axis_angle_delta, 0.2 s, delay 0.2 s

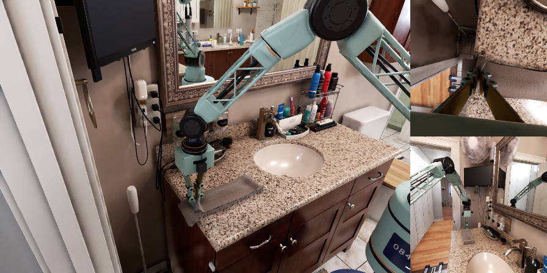R 698 -528 34, 0 0 -100, -100 -1 0, 5. Base. Camera 1032 101 716, -45 -75 -49, -86 51 2

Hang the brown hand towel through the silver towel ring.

position: -0.8 0.0 2.0; rotation: 0.15 0.65 0.75 0.6; gripper: 0.0
base: 0.0 0.0 0.0
